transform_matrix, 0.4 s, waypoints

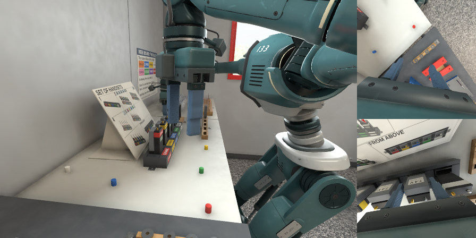R 477 -204 111, 0 0 -100, 0 -100 0, 65. L 327 395 252, 0 0 -100, -56 83 0, 67. Base. Camera 288 727 346, 13 -96 -26, -99 -14 2
right matrix: 1.000 0.000 0.003 0.477 0.000 -1.000 0.000 -0.204 0.003 0.000 -1.000 0.111; gripper: 0.065
left matrix: -0.826 -0.564 0.002 0.327 -0.564 0.826 0.005 0.395 -0.005 0.003 -1.000 0.252; gripper: 0.067
base: 0.000 0.000 0.000

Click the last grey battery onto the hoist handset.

right matrix: 1.000 0.000 0.003 0.476 0.000 -1.000 -0.001 -0.204 0.003 0.001 -1.000 0.124; gripper: 0.067
left matrix: -0.826 -0.564 0.002 0.327 -0.564 0.826 0.005 0.395 -0.004 0.003 -1.000 0.252
